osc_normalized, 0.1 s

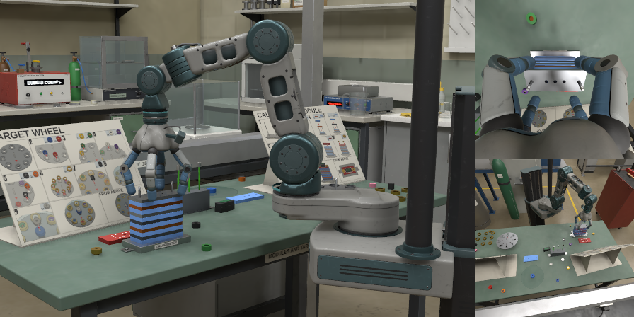R 559 68 998, 0 0 -100, 97 26 0, 100, tips 0 -59 158, 60 0 158, 0 59 158, -59 0 158. Base. Camera -112 1550 1342, 30 -94 -16, -95 -30 1

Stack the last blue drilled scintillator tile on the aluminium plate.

[-0.004, -0.008, 0.069, 0.000, 0.000, 0.000, -0.25, 0.000, 0.000, 0.000, 0.000, 0.000, 0.000, 0.000, 0.000, 0.000, 0.000, 0.000, 0.000, 0.000, 0.000, 0.000]
